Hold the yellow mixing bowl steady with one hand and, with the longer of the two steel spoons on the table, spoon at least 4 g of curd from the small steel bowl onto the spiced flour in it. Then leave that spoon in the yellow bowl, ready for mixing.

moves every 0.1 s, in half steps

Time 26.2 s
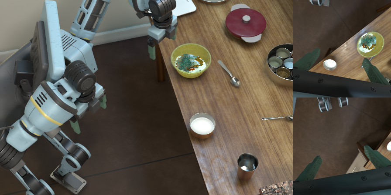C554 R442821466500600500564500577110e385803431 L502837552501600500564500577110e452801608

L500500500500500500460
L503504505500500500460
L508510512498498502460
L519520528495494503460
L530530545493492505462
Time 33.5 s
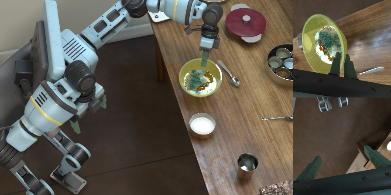C554 R442821466500600500564500577110e385803431 L544880566488592463527538588010e477832609

L510490408476500506500
L511492402481500504500
L512494400487500504500e528502453
L512496400e526506450
L514498401496500499500e529506445
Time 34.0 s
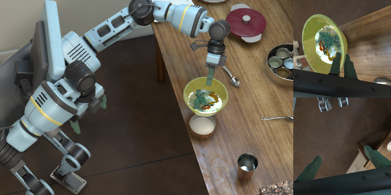C554 R442821466500600500564500577110e385803431 L547879538484585449525553581010e485832596

L514496401e526504440
L512498400e527508434
L512498398e527512428
L514498399e524516421
L513500403e520522420
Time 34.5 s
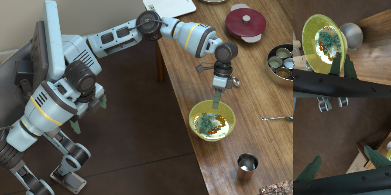C554 R442821466500600500564500577110e385803431 L550879509484584448526554580010e492834577

L512512411e520530422
L509524422e515538434
L506544448e513538458
L504558472
L502558490
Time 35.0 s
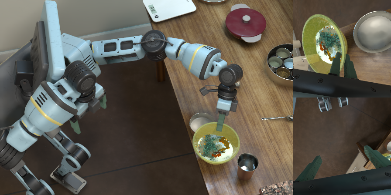C554 R442821466500600500564500577110e385803431 L552889492484584448526554580010e496843562

L501552496500500500500
L500538498
L500524498
L500512502
hold
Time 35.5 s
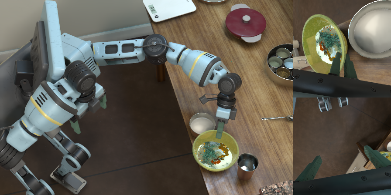C554 R442821466500600500564500577110e385803431 L552898491484584449526554580010e496848562

hold
hold
hold
R500500500500500500460 L498500500
R500500500500500500460 L496504497500500500522
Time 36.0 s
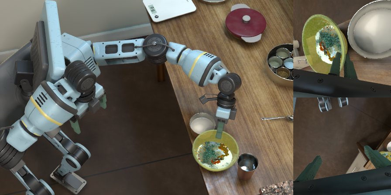C554 R442821466500600500564500577105e385803431 L552898491484584449526554580010e496848562

R500500500500500500460 L498504500
R500500500500500500460
R500500500500500500464 L500502500
L500500500
L501490506
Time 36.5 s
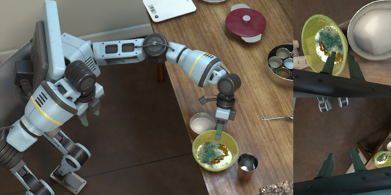C554 R442821466500600500563500577040e385803431 L552899491484584449526554580032e496848562

R500502500 L503478515
R510508500503502496500 L507462524
R522520500506504491500 L509452536500502498500
R543540498511508484500 L513458560502506492500
R561554500514512478500 L515472580503512486500
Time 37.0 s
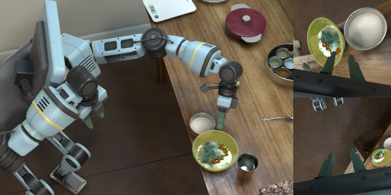C554 R447826466507600505566492575040e386806427 L554889500486585449529553580032e495843567

R573562502517514475500 L518488593502518482500
R577566501520516471500 L517498599502522478496
R578566499520516471500 L516502603505524476500
R576566499520514471500 L517500601505524476500
R578566499520514471500 L519500602505522476500
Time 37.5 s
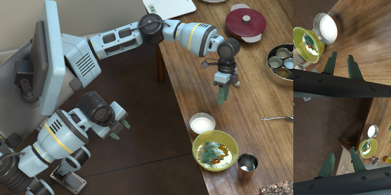C554 R468844466533593518570463561040e389819417 L559887527494589454554541573028e492843585

R578566499520516471500 L518502604505522476500
R578564499520516471500 L517500601505522476500
R578564499520514471500 L517500601505522476500
R578564497520516471500 L519500602505524476500
R578564497520516471500 L519500602503524476500
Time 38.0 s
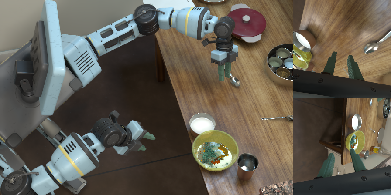C554 R488860465557578527565438544040e393835411 L564887553505590457575525562028e487845599

R578566499520514471500 L517502601503522476500
R580568500520514471500 L517506599505522476500
R580568500520516473500 L517520591504520478500
R578566499517514475500 L515536578504518480500
R573564502514512478500 L511554555503512486500
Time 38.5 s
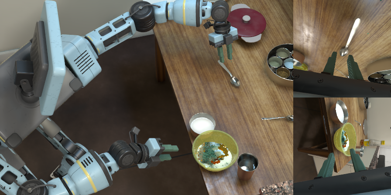C554 R511880465579553529549415520040e399854414 L569891581517589458590503544028e483849607

R566560505509510484500 L506566532502506492500
R548546505504506491500 L502554511
R529528506 L501534504
R514510501 L500514500
R504504499500500500500
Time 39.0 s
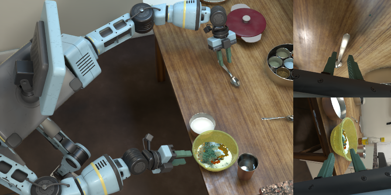C554 R522891466584546528543411515040e405863422 L570903585519589459591500541028e482853609

hold
R500500500
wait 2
L500500498
hold
L500500498
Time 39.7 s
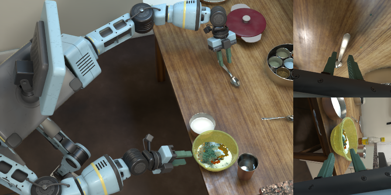C554 R522891466584546528543411515040e405863422 L570903585519589459591500541028e482853609

hold
hold
hold
R512504500 L500510498500502500500
R524510503 L501520496
R531514506 L502528498
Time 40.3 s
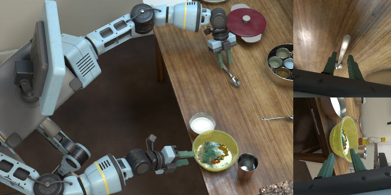C554 R526892466584546528543411514040e406864425 L570906584518589458591500541028e483854609

R535516507 L502526500
R531516508 L500522500
R523512507 L500518500
R514504503
hold
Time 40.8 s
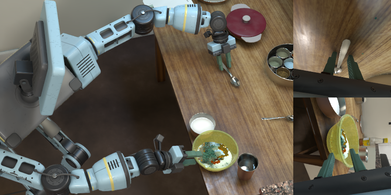C554 R532895468584546529543411515040e411867435 L571909584519589458591499541028e483855608

L500510500
R500502500500502500496 L498510500500500502496
hold
R502502500500500500496
R502500500 L496510499502502502496
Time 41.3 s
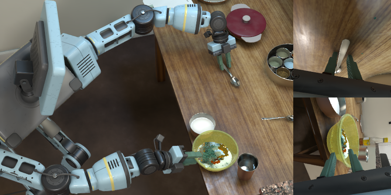C554 R532895468584546528543411514032e411867435 L571909585520589458591499541023e483855609

R502500500500500500496
L498510500502500502496
R500500500500500500496
L498510500500500502496
R502502500500500500496
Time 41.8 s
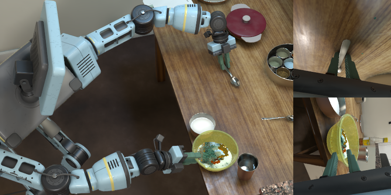C554 R532895468585546528543411514020e411867434 L571909584520589458591499541017e483855609

R502502500 L498510500500500502496
R502502500500500500496
L498510500502502502496
R500500500500500500496
L498510500502500502497
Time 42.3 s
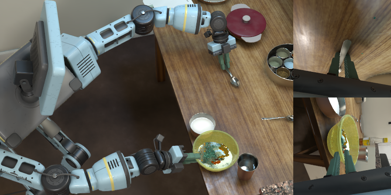C554 R532895468585545528543411514013e411867435 L571909584519589458592499540013e483855608

R502502500500500500497 L498510500500500502497
R502502500 L498510500500500502497
R502504498500500500497 L498510500502500502497
L498510500502500502497
L498510500500500502497
